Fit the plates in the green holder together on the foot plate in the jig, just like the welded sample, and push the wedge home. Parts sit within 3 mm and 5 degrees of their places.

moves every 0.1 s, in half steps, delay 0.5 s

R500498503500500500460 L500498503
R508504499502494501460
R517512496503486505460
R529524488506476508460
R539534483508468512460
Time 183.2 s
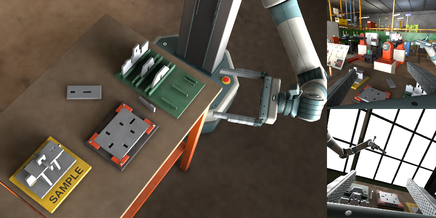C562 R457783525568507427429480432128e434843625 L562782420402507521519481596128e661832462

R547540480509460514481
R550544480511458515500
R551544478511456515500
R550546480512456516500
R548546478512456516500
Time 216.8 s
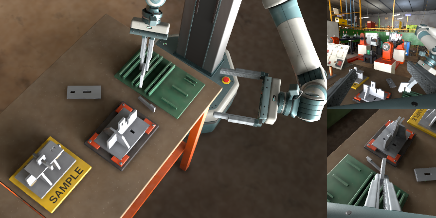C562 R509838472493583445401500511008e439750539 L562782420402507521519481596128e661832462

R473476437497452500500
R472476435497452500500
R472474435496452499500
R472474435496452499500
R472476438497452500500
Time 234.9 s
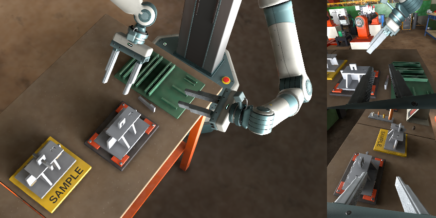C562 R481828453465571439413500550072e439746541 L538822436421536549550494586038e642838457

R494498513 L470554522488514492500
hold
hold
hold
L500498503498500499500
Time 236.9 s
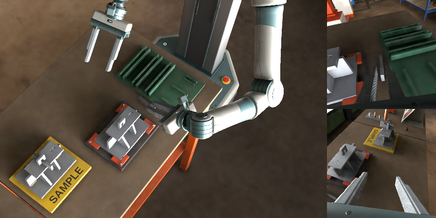C562 R469826469469569435410500543072e427746558 L517864452442558558570499571021e623847461

hold
hold
hold
hold
hold
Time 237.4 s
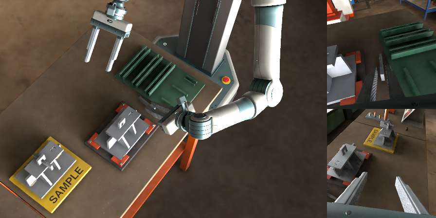C562 R469826469469569435410500543072e427746558 L517865452442558558570499571008e622848461

hold
L502496504
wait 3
L502474501
L500448497
L496420480499498502500
L495404461500496500500
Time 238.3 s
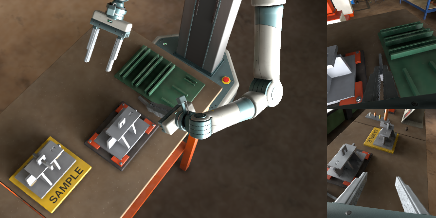C562 R469826469469569435410500543072e427746558 L517865452442558558570499571008e622848461

L490398438500494500500
L489400421500494500500
L487408409500492500500
L484420400499490502500
L484444390497488500500
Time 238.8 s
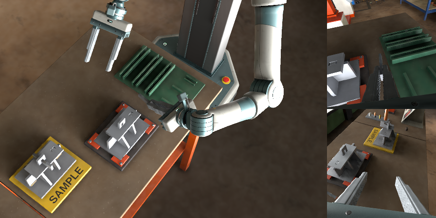C562 R469826469469569435410500543072e427746558 L516857450442558557570500571008e622845459

L482466384497488500500
L478494385498488499500
L472514398498488499500
L467526434498490499500
L467528471
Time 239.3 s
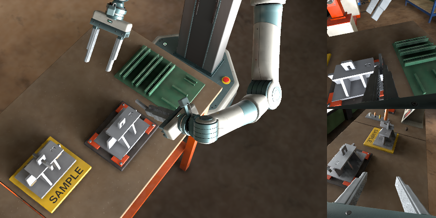C562 R469826469469569435410500543072e427746558 L514837430439558554566499575008e613829448

L477520496497496500500
hold
hold
hold
hold
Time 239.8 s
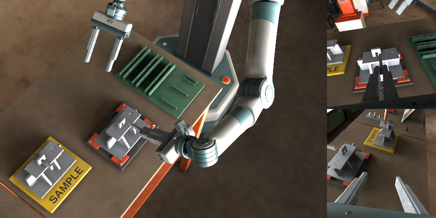C562 R469827469469569435410500543072e427746558 L509839412436558550561499579008e605820443

L495502506
L491504511e482508505
L488504514
L490502515502500501500
L491500513
L492500509
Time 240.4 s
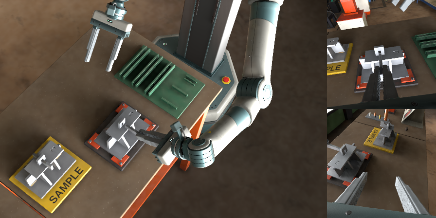C562 R469826469469569435410500543072e427745558 L507841412435559549560500580008e603821444

L493498505
L493498502
L494496500
L494496500
L496496502
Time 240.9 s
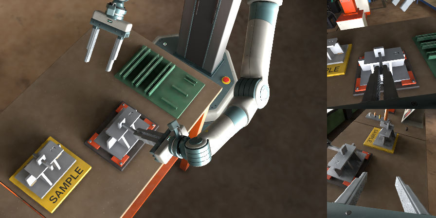C562 R469826469469569435410500543072e427746558 L504842414435558549560500580008e601823445

L496496505
L496498507
L494498510
hold
hold
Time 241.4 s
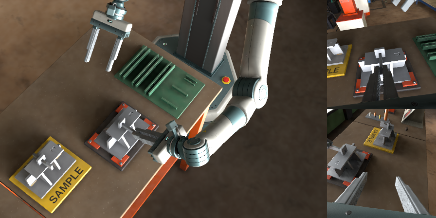C562 R469826469469569435410500543072e427746558 L503842414435558549560499580008e600822445

hold
L502496504
hold
hold
L489498512
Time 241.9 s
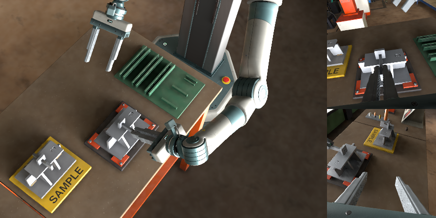C562 R469826469469569435410500543072e427746558 L502842415435558549560500580008e600823445

L476498521
L470500525
L473498524
L479498518
L483498517
hold
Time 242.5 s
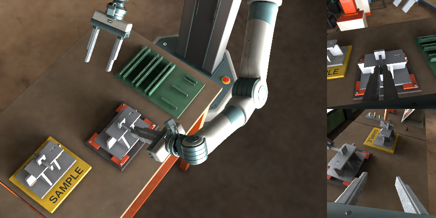C562 R469826469469569435410500543072e427746558 L501842416435558549560500580008e600823445

hold
hold
hold
L499498504500500500518
hold
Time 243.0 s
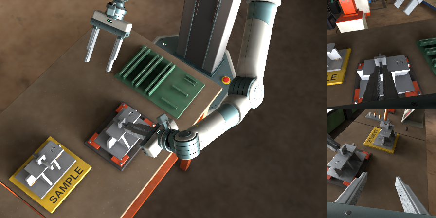C562 R469826469469569435410500543072e427746558 L496842419435558549560500580008e597824446

hold
hold
L504494501
L514480493
L526462483
L541440472
